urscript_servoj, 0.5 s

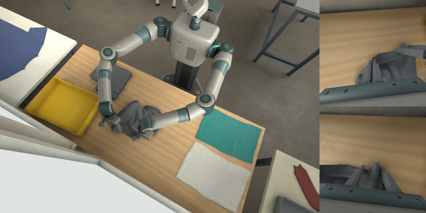R joints 93 26 -105 62 101 -64 34, 818 -190 827, 20 17 -96, 2 -98 -17, 64. L joints 98 9 -105 59 105 -66 47, 789 -13 879, 16 -21 -96, -4 -98 21, 4. Torso joints 607. Base. Camera 939 215 1986, -34 -17 -92, -48 88 1
servoj([1.6317, 0.4519, -1.8379, 1.0860, 1.7570, -1.1112, 0.5982]) # right
rq_move(128) # right
servoj([1.7033, 0.1497, -1.8335, 1.0308, 1.8244, -1.1599, 0.8152]) # left
rq_move(247) # left
set_torso([0.607])
set_base([0.000, 0.000, 0.0000])

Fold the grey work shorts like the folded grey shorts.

servoj([1.7006, 0.4685, -1.8142, 1.0968, 1.7870, -1.2310, 0.5930]) # right
servoj([1.7037, 0.2222, -1.8314, 1.1020, 1.8078, -1.1525, 0.8139]) # left
rq_move(251) # left
set_base([0.000, 0.000, 0.0003])
